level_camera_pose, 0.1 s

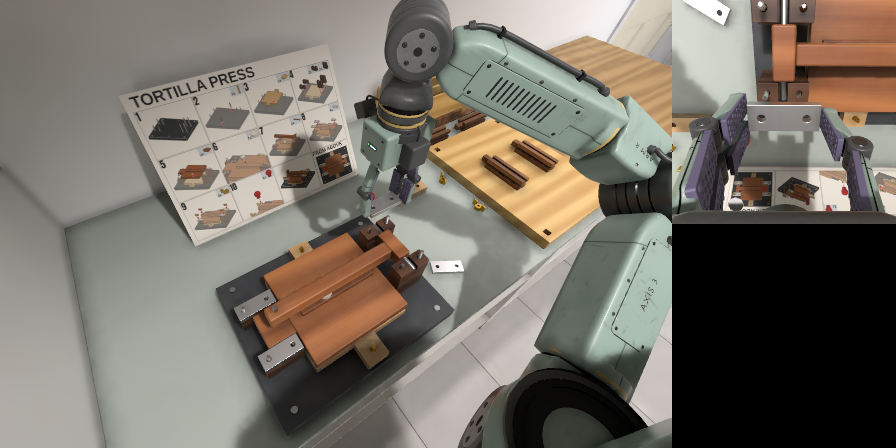R 90 385 370, -1 100 0, -83 0 -56, 63. Base. Camera 1444, 2 78 63, 100 -3 0
R522596343499600500417500444063 B500500500

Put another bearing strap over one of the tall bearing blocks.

R523598343499600500417500444054
